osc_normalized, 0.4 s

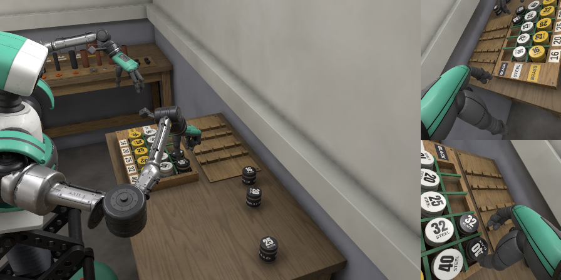R 538 -25 956, -1 0 -100, 73 68 -1, 56, tips 15 11 124, 23 83 126, 7 82 125, -10 40 66, -22 40 59. L 426 392 1040, -2 0 -100, -71 70 1, 93, tips 15 7 124, 24 -101 126, 7 -101 125, -10 -40 66, -21 -39 60. Base. Camera 280 -1004 1642, 29 80 -54, 94 -34 -1

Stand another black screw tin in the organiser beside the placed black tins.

[0.138, -0.574, 0.000, 0.004, -0.005, -0.126, -0.17, 0.000, 0.000, 0.000, 0.000, 0.000, 0.000, 0.000, 0.000, 0.000, 0.000, 0.000, 0.000, 0.000, 0.000, 0.000, 0.000, 0.000, 0.000, 0.000, 0.000, 0.000, -0.94, 0.000, 0.000, 0.000, 0.000, 0.000, 0.000, 0.000, 0.000, 0.000, 0.000, 0.000, 0.000, 0.000, 0.000, 0.000, 0.000, 0.000, 0.000]
